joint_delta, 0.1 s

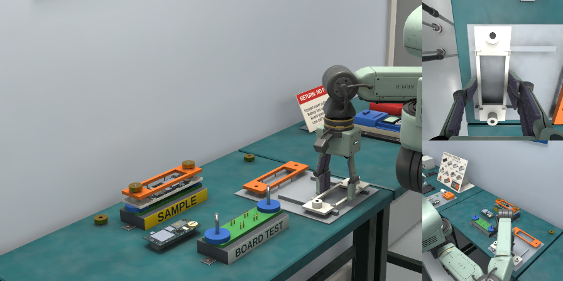R joints 94 97 -78 138 -76 92 -48, 516 -127 34, 0 0 -100, 100 6 0, 58. Torso joints 585. Base. Camera -220 976 616, 68 -66 -33, -71 -71 -4

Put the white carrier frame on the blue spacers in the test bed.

R500508519495519508499493 B500500500
